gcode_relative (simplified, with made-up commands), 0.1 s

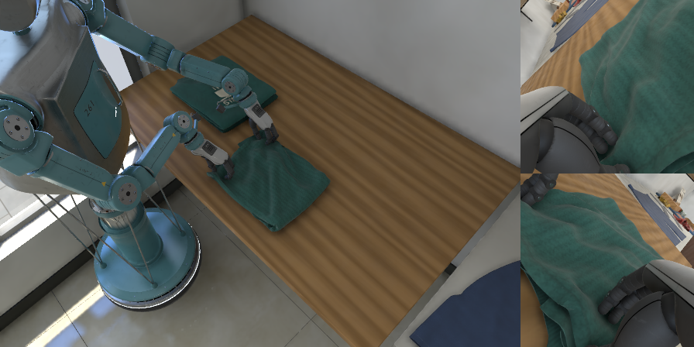R 414 9 820, 4 -2 -100, 89 -45 4, 38, tips 15 21 124, 21 73 125, 4 73 125. L 551 146 820, 4 -2 -100, -81 59 -4, 24, tips 15 -28 124, 21 -67 125, 4 -68 125. Base. Camera 612 -790 1888, -5 59 -80, 100 1 -6

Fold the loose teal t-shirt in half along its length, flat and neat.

T1 G91 G1 X0.0 Y0.0 Z0.0 A0.0 B0.0 C0.0 S29.8
T1 M100 (index) 0.4 -1.1 0.5
T1 M100 (middle) 0.0 -1.0 0.1
T2 G91 G1 X0.0 Y0.0 Z0.0 A0.0 B0.0 C0.0 S0.2
T2 M100 (thumb) 1.0 -11.7 -4.8
T2 M100 (index) 0.0 7.1 -2.8
T2 M100 (middle) 0.0 4.1 -2.0
